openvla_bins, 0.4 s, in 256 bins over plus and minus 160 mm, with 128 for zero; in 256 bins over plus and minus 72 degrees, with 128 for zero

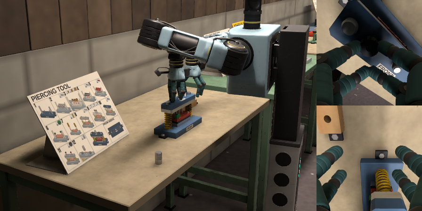R 156 -63 2010, 0 95 30, 85 15 -50, 66, tips 19 -41 131, 19 41 131, -19 41 131, -19 -41 131. L 77 -33 1801, 2 95 30, -18 -29 94, 17, tips 19 17 130, 19 -17 131, -19 -5 126, -19 5 126. Base. Camera 665, -1 -95 -30

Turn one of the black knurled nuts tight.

128 128 128 128 128 128 152 128 128 128 128 128 128 128 128 128 128 128 128 128 128 127 128 135 130 5 128 128 128 128 128 128 128 128 128 128 128 128 128 128 128
